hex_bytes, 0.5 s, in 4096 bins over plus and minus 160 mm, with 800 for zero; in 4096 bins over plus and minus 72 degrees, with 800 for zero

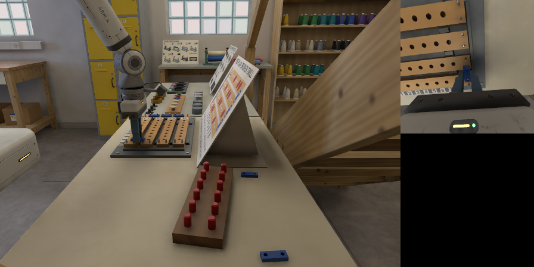R -195 298 779, 0 100 0, -5 0 -100, 15. Camera 348, 0 35 94, 100 1 0

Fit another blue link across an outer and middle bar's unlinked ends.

7FC801866800800800FFF
